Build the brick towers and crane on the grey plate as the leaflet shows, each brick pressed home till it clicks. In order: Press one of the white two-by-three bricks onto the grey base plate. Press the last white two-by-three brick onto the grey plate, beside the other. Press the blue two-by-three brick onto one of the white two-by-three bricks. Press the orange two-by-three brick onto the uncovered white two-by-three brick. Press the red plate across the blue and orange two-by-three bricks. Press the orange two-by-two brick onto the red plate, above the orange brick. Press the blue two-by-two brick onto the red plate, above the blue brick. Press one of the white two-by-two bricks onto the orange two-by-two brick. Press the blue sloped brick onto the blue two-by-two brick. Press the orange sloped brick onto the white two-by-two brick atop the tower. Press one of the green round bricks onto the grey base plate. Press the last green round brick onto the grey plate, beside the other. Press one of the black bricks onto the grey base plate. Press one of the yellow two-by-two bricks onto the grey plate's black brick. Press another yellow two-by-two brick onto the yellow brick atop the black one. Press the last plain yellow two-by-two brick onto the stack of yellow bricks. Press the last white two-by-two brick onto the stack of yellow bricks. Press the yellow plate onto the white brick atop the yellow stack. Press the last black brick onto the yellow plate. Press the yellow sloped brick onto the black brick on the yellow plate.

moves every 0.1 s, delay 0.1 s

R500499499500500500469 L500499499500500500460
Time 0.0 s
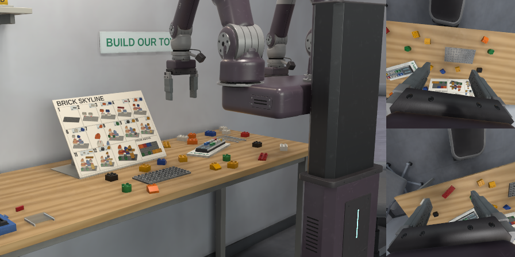C511 R580558689500600500421500438094e592439659 L490549651500600500422500438094e511439610

R504501502 L505503501500501500460
R510505507 L512508504500503500460
R517509514 L521515509500506500489
R524513520 L529521513500509500500
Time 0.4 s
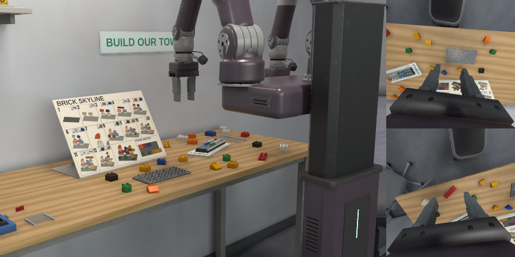C511 R582559691500600500421500438063e593440660 L493552652500600499420500440047e512440612

R529515524 L536526516501512500500
R531516525 L540529518501514500500
R529516523 L541531518501515500500
R524513520 L541531518501516500500
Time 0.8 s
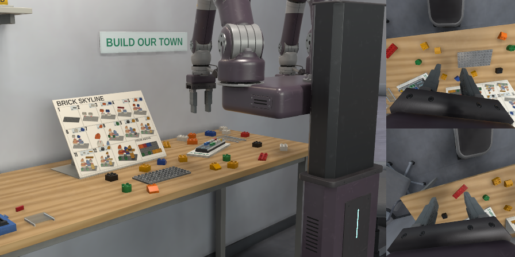C511 R595566702500600499421499438063e598445670 L509564660500600499410499456047e518447621

R518509515 L541531517501516499500
R513506510 L541530517501516499500
R508503505 L541530518501517499500
L541531518501517499500
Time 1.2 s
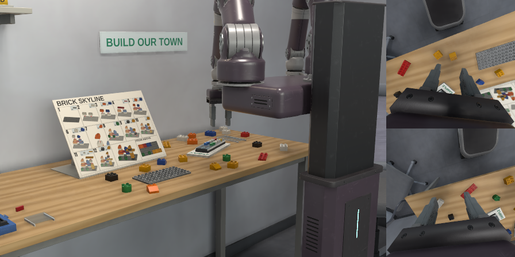C511 R602571708500600499421499438063e603450677 L527578668499600499402499479047e528458632

L541531518501517499500
L541530518501516500500
L540530518501515500500
L539529518501514499500
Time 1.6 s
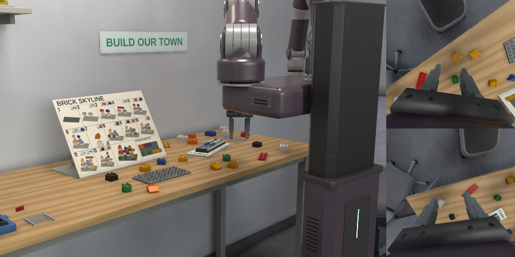C511 R602571708500600500421500438063e603451677 L544592676499600499400499504047e540473639

L536526516501512499500
L530522513501510499500
L523516510501508499500
L516511507501505499500
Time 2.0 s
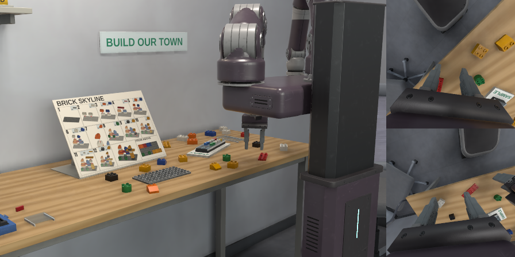C511 R602571708500600500421500438063e603451677 L559603683500600499402500520047e550488643

L509506503501503500500
L503502501
hold
hold
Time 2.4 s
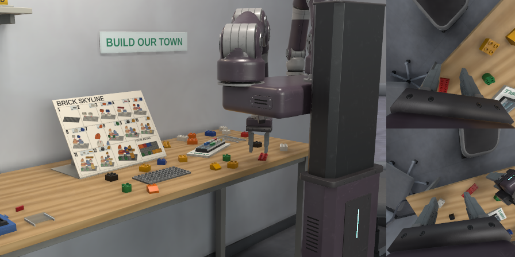C511 R602571708500600500421500438063e603451677 L562606684499600499403499524047e552493643

hold
hold
R500499498 L500498498
R500498497
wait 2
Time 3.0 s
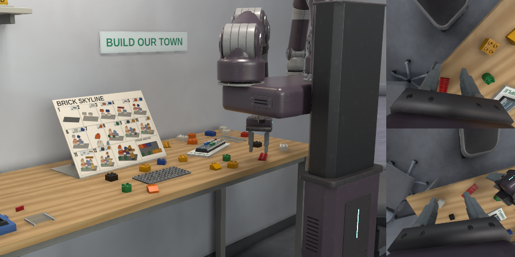C511 R602571708500600500421500438063e603451677 L562605684500600500403500524047e552492643

R499499499
B501497501
B502490502
B504480504
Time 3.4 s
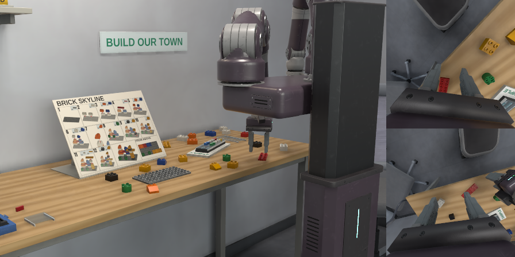C511 R602570708500600500421500438063e603450677 L562605685500600500403500524047e553492643

B507470506
L502500501500500500500 B509461508
B510454509
B511448510
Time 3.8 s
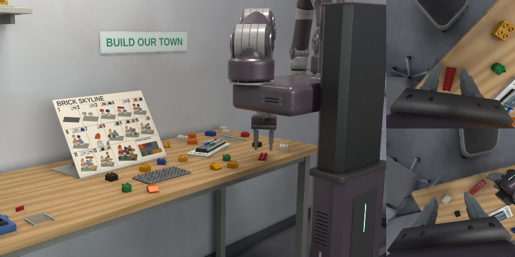C511 R609570720500600500423500437063e609451687 L570605696500600500402500522047e559492653

B513444511
B513441512
B513441512
B513442512
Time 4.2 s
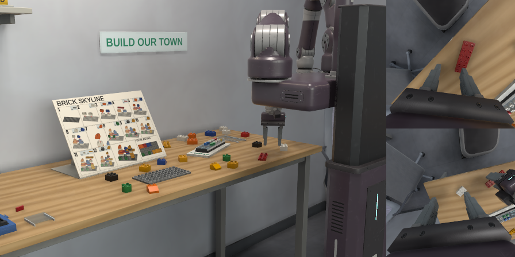C511 R621571741500600500425500434063e622451708 L582606715500600500402500519047e573492671

B513444511
L499498498 B512448510
B510455509
B508463508
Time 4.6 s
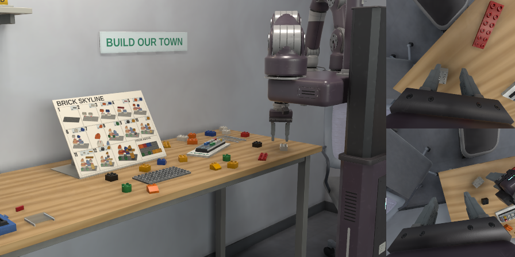C511 R631571762500600499427500432063e633450729 L593605735500600500401500516047e585492691

B506471506
B504480504
B502491501
hold
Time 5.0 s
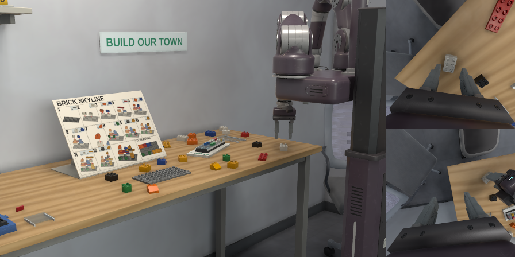C511 R636571772500600499428500430063e639450740 L598605744500600500401500514047e592492701

hold
hold
hold
hold
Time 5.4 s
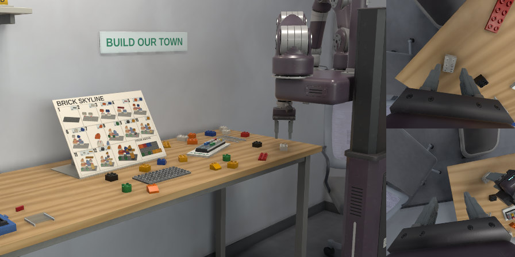C511 R635570771500600500428500431063e639450740 L598605743500600500401500514047e592492702

hold
hold
hold
L500507497
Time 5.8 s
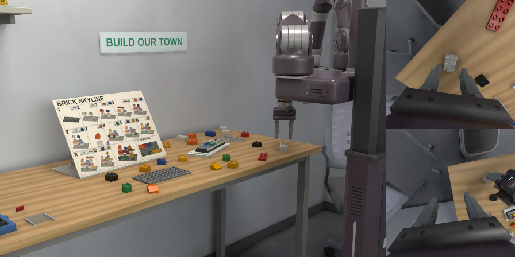C511 R635570771500600500428500431063e639450741 L598605744500600500401500514047e592492702

L501516496500501500500
L502519497
L501517499
L500513499
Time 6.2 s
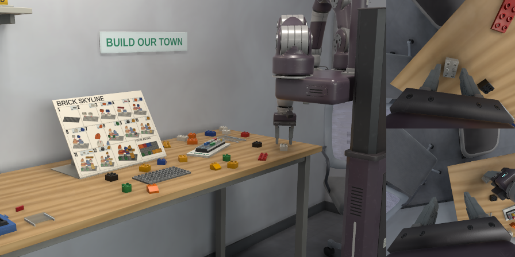C511 R635570771500600500428500431063e639450741 L599612743500600499401500515047e593497702

L500509499
L500504499
hold
hold
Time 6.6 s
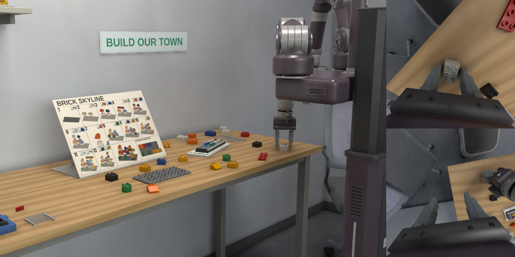C511 R635570771500600500428500431063e639450741 L598616743500600500401500515047e593502702

L500499498500500500460
L500499498500500500460
L500499499500500500462
hold
hold
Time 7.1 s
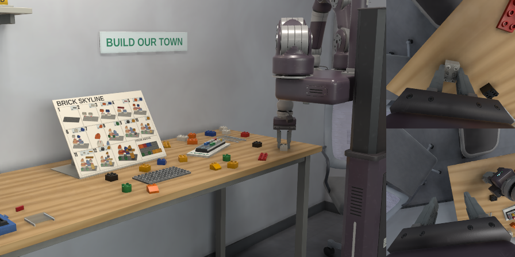C511 R635570771500600500428500431063e639450741 L598616743500600500401500515030e593502702

hold
L500490498
L498480497501499500500
L490474492500493500500
L479473484499487500500
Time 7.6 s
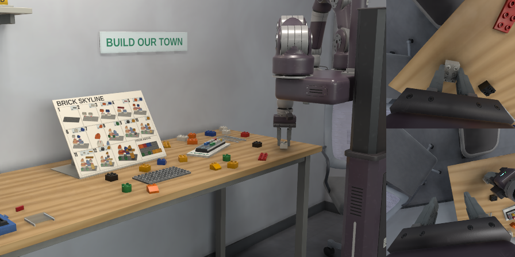C511 R635570771500600500428500431063e639450741 L598612743500600501401500514030e593497702

L465480476500482500500
L454490468500478500500
L449496465499475500500
L448498464499474500500
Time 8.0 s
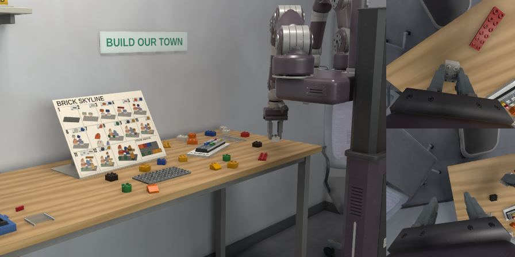C511 R635570771500600499428500431063e639451741 L584604733500600501401500489030e583484700

L449499464499473501500
L449500464499472501500
L448500464500472500500
L448500464500471500500
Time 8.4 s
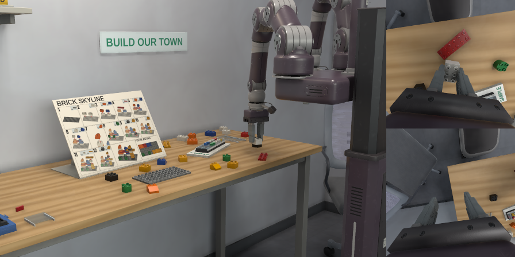C511 R635570771500600500428500431063e640451741 L562603718500600500413500450030e567479696

L448500463499470501500
L448500463499470501500
L448500464500470501500
L449500464500470501500
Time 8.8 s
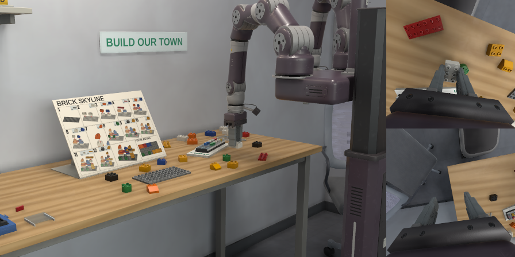C511 R635570771500600500428500431063e640451741 L543603705501600500438500421030e548478688

L448500464500470500500
L447499464500470500500
L447499463499470501500
L448500463499471501500
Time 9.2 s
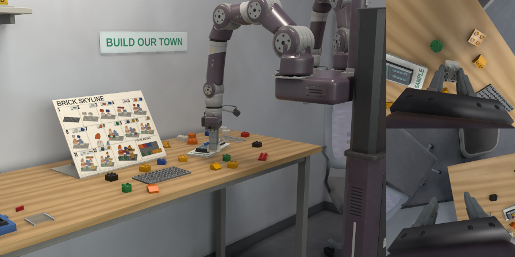C511 R635570771500600500428500431063e640451741 L518603688501600501484501401030e530478675

L448500463499472500500
L448500464500472501500
L448500464500473501500
L449500464499475501500
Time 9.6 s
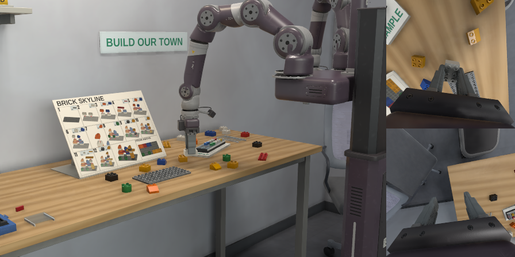C511 R635570771500600500428500431063e640451741 L495603672501600501527501404030e517481660

L452499466499477501500
L457500470499480501500
L466505476500484500500
L475510482500488501500
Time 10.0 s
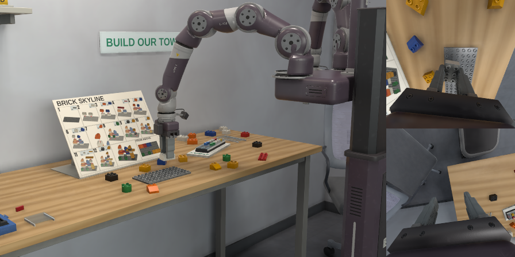C511 R635570771500600500428500431063e640451741 L475604658501600500558500419030e509486648

L485513490500493501500
L495513496500496501500
L499508499
hold
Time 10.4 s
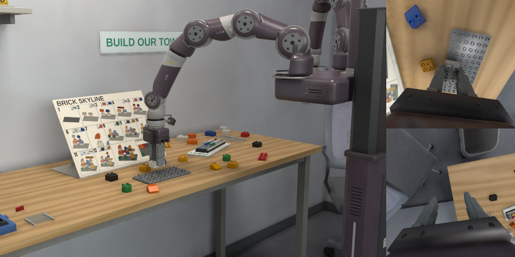C511 R635570771500600500428500431063e640451741 L468609654501600501568500426030e506494644

hold
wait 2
L501499500
L502499501
hold
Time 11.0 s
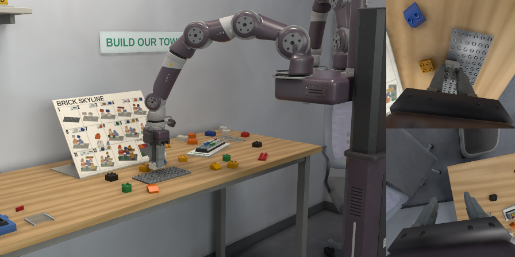C511 R635570771500600500428500431063e640451741 L468610654500600501568500427030e506494644

hold
hold
L503503500
L505507500500499499500
L504506500
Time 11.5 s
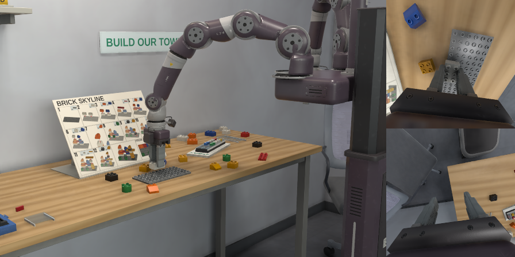C511 R635570771500600500428500431063e640451741 L468611654500600501568500427030e506495645

L501503499
L500502498
L500502498
L500503499
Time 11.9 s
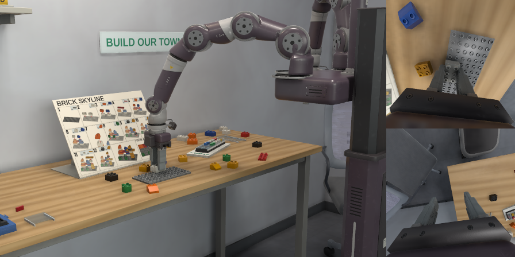C511 R635570771500600500428500431063e640451741 L469613654501600501569500427030e506497645

L501505500
L501507500
L501508500
L501505500
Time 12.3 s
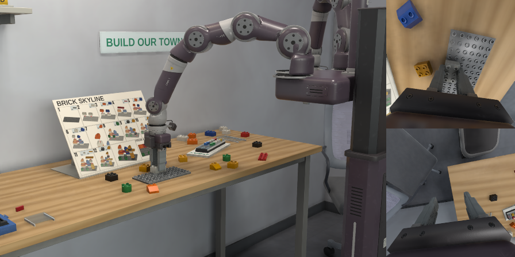C511 R636570771500600500428500431063e640451741 L469614654501600500569500427030e505498645

L501500500
hold
hold
hold
